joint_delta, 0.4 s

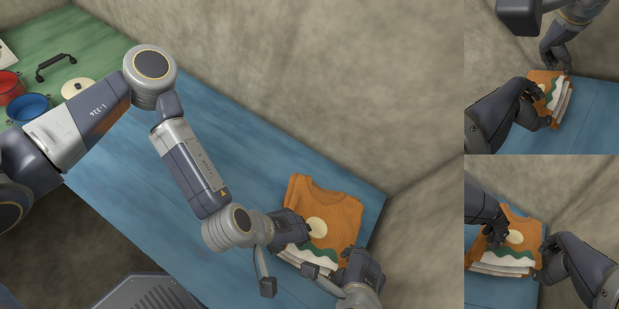R joints 22 15 -9 116 16 -86 -9, 491 -245 917, 17 6 -98, 98 5 17, 42, tips 15 19 124, 21 76 126, 4 75 125, -12 76 121, -28 78 109. L joints 4 89 -107 101 33 -62 97, 439 -132 919, 13 -19 -97, -90 40 -20, 42, tips 15 -18 124, 21 -75 126, 4 -75 125, -13 -76 121, -28 -78 109. Torso joints 561. Base. Camera 198 -98 1531, 44 31 -84, 71 -70 11

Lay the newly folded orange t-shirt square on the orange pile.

R502503502552503446512501t500501500i500500500m500500500r500500500l500500500 L506529513555520463520501t500500500i500500500m500501500r500500500l500500501 B500500500
